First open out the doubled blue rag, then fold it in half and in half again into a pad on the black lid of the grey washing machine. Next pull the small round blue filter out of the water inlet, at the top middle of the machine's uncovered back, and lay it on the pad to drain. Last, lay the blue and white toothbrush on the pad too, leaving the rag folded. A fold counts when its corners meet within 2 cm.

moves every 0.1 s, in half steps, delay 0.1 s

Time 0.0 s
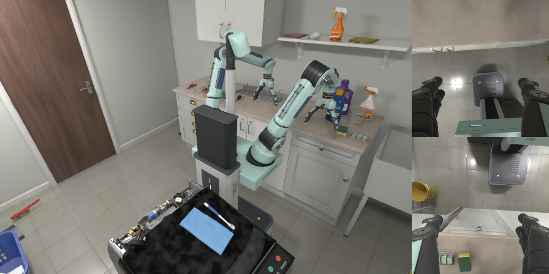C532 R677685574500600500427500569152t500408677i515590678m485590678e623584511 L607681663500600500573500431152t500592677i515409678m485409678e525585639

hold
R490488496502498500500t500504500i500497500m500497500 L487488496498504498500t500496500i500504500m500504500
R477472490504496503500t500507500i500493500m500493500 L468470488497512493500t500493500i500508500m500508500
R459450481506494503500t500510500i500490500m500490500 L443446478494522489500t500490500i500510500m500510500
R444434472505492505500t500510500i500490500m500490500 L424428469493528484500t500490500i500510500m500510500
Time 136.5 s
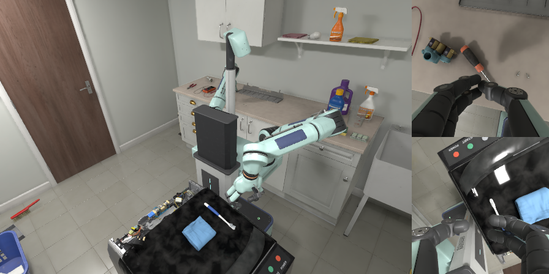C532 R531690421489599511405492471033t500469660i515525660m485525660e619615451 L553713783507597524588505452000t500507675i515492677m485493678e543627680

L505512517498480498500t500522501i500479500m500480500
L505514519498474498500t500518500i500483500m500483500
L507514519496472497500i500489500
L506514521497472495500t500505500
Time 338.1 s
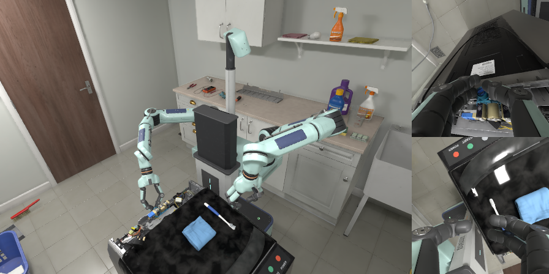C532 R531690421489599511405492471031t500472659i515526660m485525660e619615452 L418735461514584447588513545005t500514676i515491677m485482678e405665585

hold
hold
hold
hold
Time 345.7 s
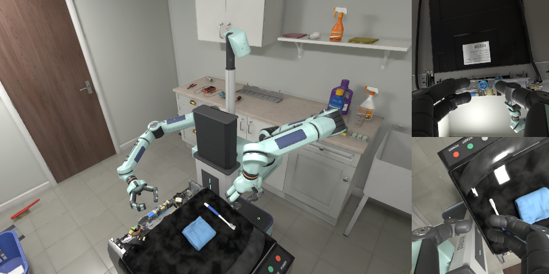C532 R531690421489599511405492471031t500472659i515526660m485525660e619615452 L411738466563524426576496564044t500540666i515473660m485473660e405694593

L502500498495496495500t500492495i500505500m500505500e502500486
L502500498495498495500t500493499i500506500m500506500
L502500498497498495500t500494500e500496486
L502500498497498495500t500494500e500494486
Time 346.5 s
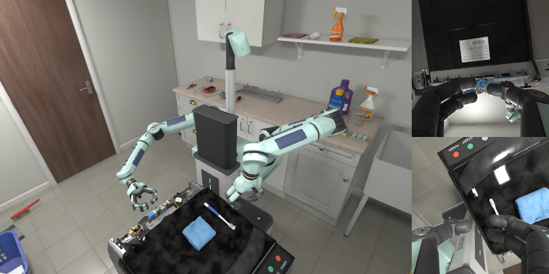C532 R531690421489599511405492471031t500472659i515526660m485525660e619615451 L411738465567514427574495567016t500522659i515484660m485483661e405694587

L501500496495498495500t500499499i500501499m500502499e503498482
L502502498495498495500t500498500i500500499m500500499e501496480
L502500498497498495500
L502500498497498495500t500498500i500499500e503496482
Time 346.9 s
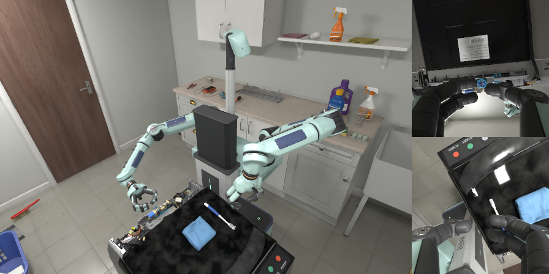C532 R531691421489599511405492471031t500472659i515526660m485525660e619615452 L412738465569509428573495569013t500520658i515484660m485484660e406693583

L502500498495498495500e504494478
L503500496495498495500e504496476
L503500496495498495500e504498474
L502502498495498495500e505498472
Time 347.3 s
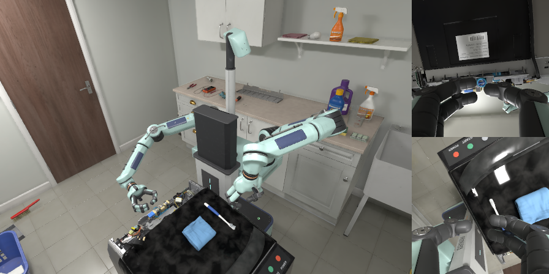C532 R531691421489599511405492471031t500472659i515526660m485525660e619615451 L413738464570504429571495570012t500518658i515484660m485483660e406692579

L502500498495498495500e505496472
L502500498496498497500
L502498498496498497500e505498485
L502500498
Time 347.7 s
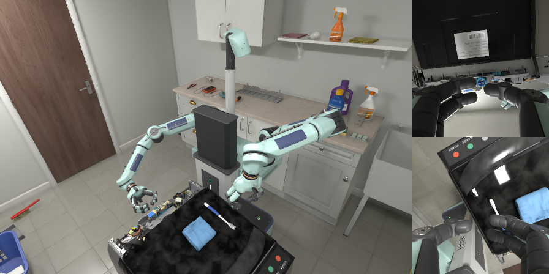C532 R531691421489599511405492471031t500472659i515526660m485525660e619615452 L413738464571500430570495571012t500518658i515484660m485483660e407692574

L505500495
L507500493
L512500490
L512500488
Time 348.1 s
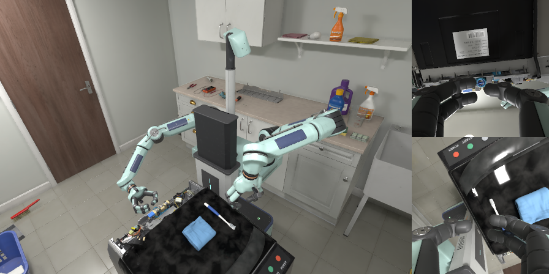C532 R531690421489599511405492471031t500472659i515526660m485525660e619615452 L414738463571499430570495571012t500518658i515484660m485483660e408691573

L514500488
L514500488
L514500488
L512500488
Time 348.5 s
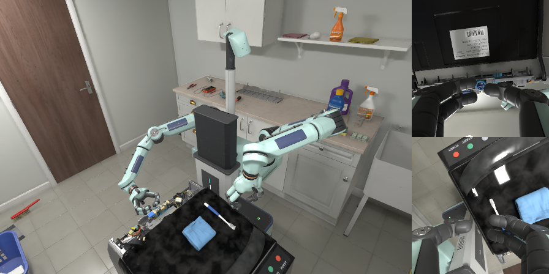C532 R531690421489599511405492471031t500472659i515526660m485525660e619615452 L417738460571499430570495571012t500518658i515484660m485483660e408691571

L510500492
L505498495
hold
hold
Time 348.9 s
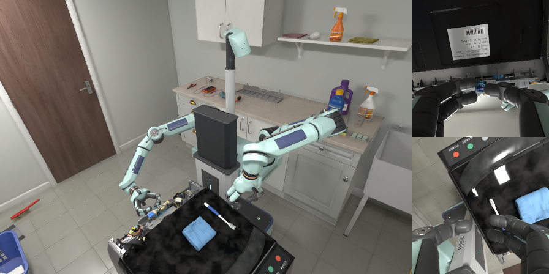C532 R531690421489599511405492471031t500472659i515526660m485525660e619615452 L419738458571499430570495571012t500518658i515484660m485483660e409691571

L500500500
hold
hold
hold
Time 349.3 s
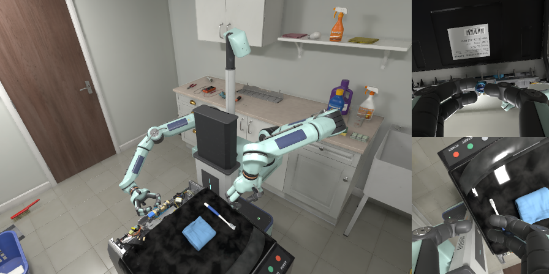C532 R531690421489599511405492471031t500472659i515526660m485525660e619615452 L419738458571499430570495571012t500518658i515484660m485483660e409691571

hold
L502500500502498500500
hold
L502498498502498498500
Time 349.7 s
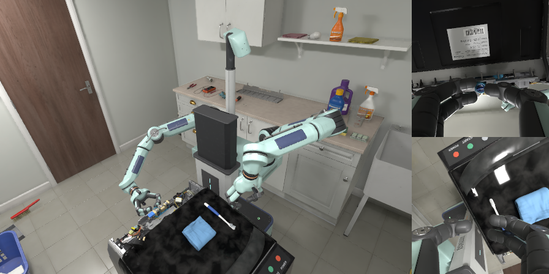C532 R531690421489599511405492471031t500472659i515526660m485525660e619615452 L419738458572499431569495572012t500518658i515484660m485483660e409691570

L502498498504498499500
L505498497
L503500496
L502502498
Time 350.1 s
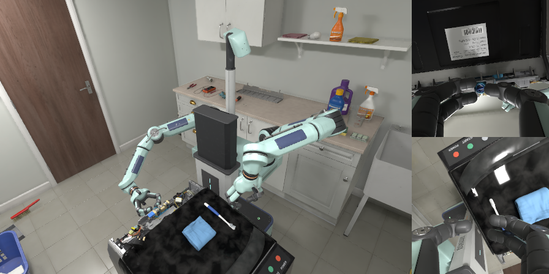C532 R531690421489599511405492471031t500472659i515526660m485525660e619615452 L420738458573500431569493572012t500518658i515484660m485483660e409690569

L502500498
hold
L502500500
hold
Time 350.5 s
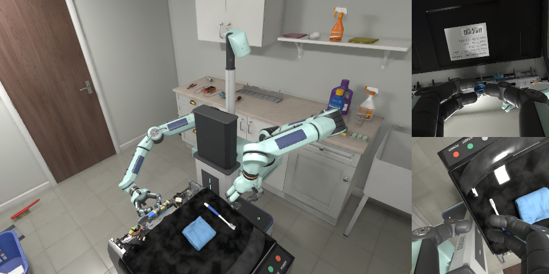C532 R531690421489599511405492471031t500472659i515526660m485525660e619615452 L420738457573500431569493572012t500518658i515484660m485483660e409690569

hold
hold
hold
hold
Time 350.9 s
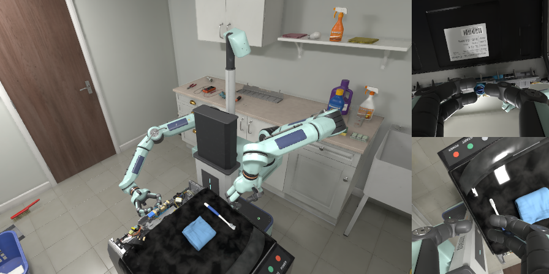C532 R531690421489599511405492471031t500472659i515526660m485525660e619615452 L420738457573500431569493572012t500518658i515484660m485483660e409690569

L498500502493504503500
L495502505487510506500
L493502507487512506500
L493498507489510504500e493510529
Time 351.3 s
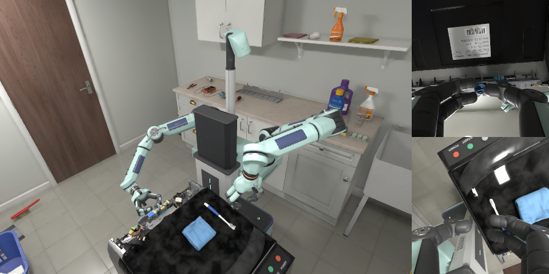C532 R531691421489599511405492471031t500472659i515526660m485525660e619615452 L419738458570498428572499570012t500518658i515484660m485483660e408691572

Le497510520
hold
hold
hold
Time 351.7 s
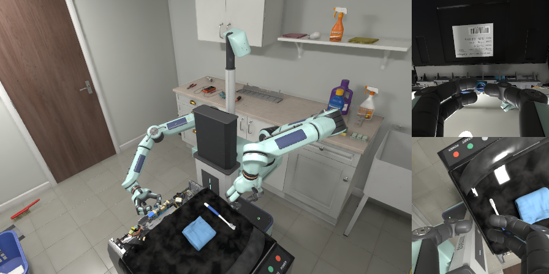C532 R531691421489599511405492471031t500472659i515526660m485525660e619615451 L418738459567496426574502567012t500518658i515484660m485483660e407692576

R500498500
Re499506504 L500498500e498500502
Re497512508 Le495502505
Re496516511 Le495506507
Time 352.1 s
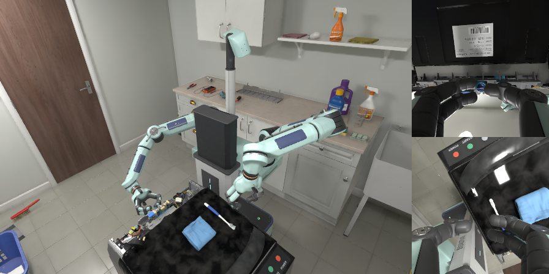C532 R531690421489599511405492471031t500472659i515526660m485525660e619615452 L418738458567497426574502567012t500518658i515484660m485483660e407692576

Re496518513 Le494508509
Re494520513 Le494508509
Re494522513 Le494508509
R500498500e494524513 Le496510510
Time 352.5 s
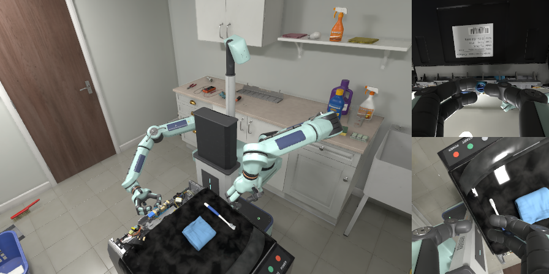C532 R531690421489599511405492470031t500472659i515526660m485525660e618619454 L418738459567497426574502567012t500518658i515484660m485483660e406694577

Re494524513 Le496512510
Re492522511 Le497510508
Re492518509 Le499508506
R500502500e495516507 L500500500e499508504
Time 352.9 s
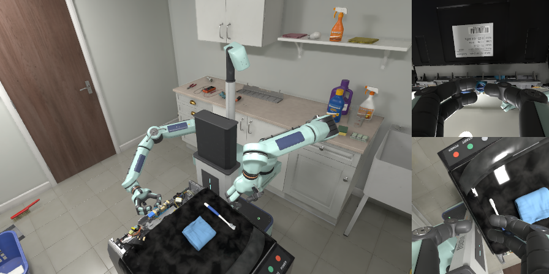C532 R531690421489599511405492471031t500472659i515526660m485525660e617624457 L418738459567497426574502567012t500518658i515484660m485483660e405696579

Re497512506 L502502500
hold
hold
hold
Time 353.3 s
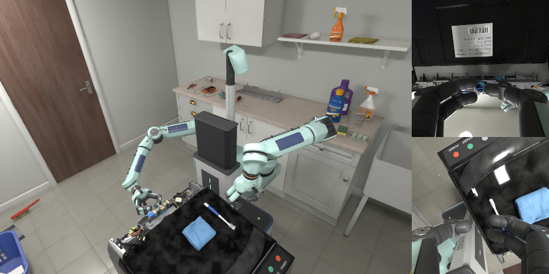C532 R531690421489599511405492471031t500472659i515526660m485525660e616626458 L419738459567496426574502567012t500518658i515484660m485483660e405697580

hold
hold
L500500500502498498500
L498500498511490496500e505512485
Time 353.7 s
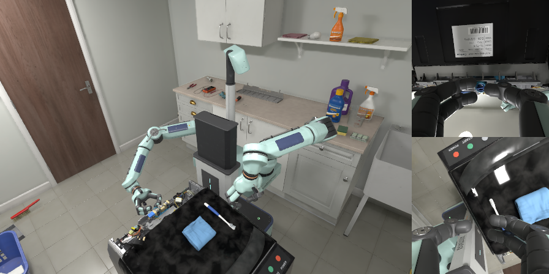C532 R531690421489599511405492471031t500472659i515526660m485525660e616626458 L419738459567496426574502567012t500518658i515484660m485483660e405697580

L499500496520482491500e507522471
L501500494520482491500
L501500496513488494500e507516473
L503500496509492495500
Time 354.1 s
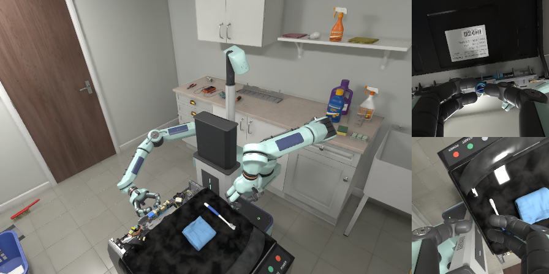C532 R531690421489599511405492470031t500472659i515526660m485525660e616627458 L419738458575501434566490574012t500518658i515484660m485483660e406700575

L502502498
L505500497502498498500
hold
hold
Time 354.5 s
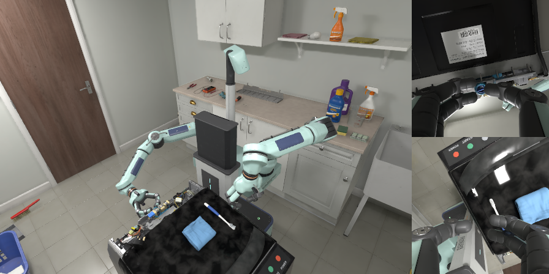C532 R531691421489599511405492471031t500472659i515526660m485525660e616626458 L419738457577502436564486576012t500518658i515484660m485483660e407701572

hold
hold
hold
hold
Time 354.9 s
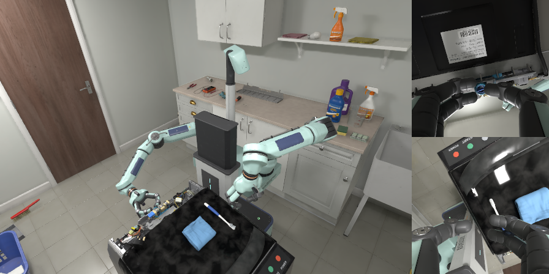C532 R531690421489599511405492471031t500472659i515526660m485525660e616626458 L419738457577502436564486576012t500518658i515484660m485483660e407701572

L502500498
L504500499
L504500499
L502500498
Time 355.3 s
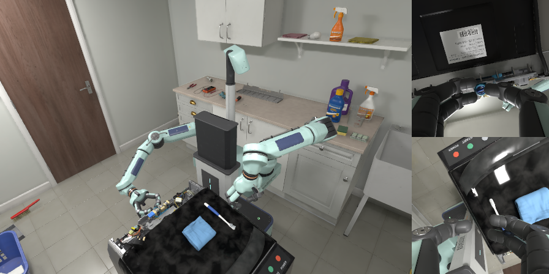C532 R531690421489599511405492471031t500472659i515526660m485525660e616626458 L420738457577502436564486576012t500518658i515484660m485483660e407701572

hold
L502500500
hold
L502500502
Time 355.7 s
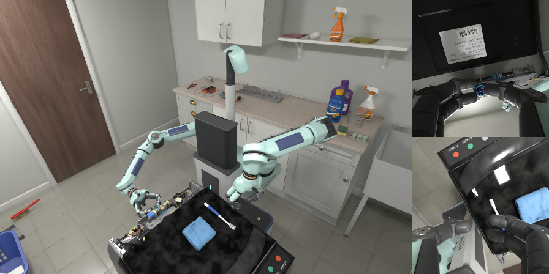C532 R531691421489599511405492471031t500472659i515526660m485525660e616626458 L420738457577502436564486576012t500518658i515484660m485483660e407701572

hold
hold
hold
hold
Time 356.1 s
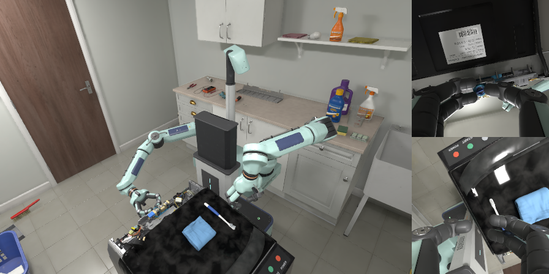C532 R531691421489599511405492471031t500472659i515526660m485525660e616626458 L421738457577502436564486576012t500518658i515484660m485483660e407701573

hold
hold
L500500502
hold
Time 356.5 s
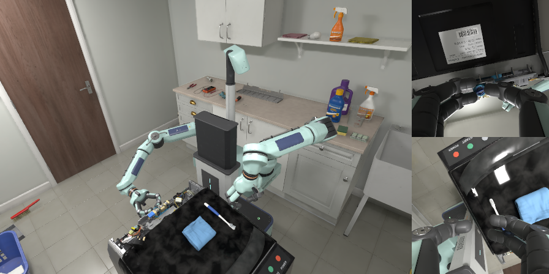C532 R531691421489599511405492471031t500472659i515526660m485525660e616626458 L421738457577502436564486576012t500518658i515484660m485483660e407701573

L498500502
L500500502
L500500502
hold
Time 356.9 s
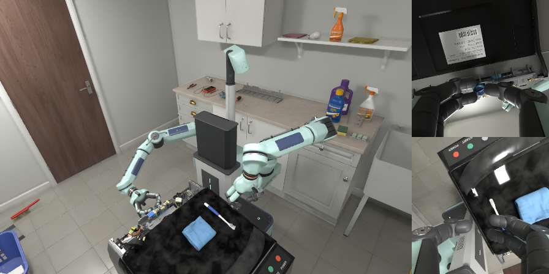C532 R531691421489599511405492471031t500472659i515526660m485525660e616626458 L420738458577502436564486576012t500518658i515484660m485483660e407701573

hold
hold
hold
hold
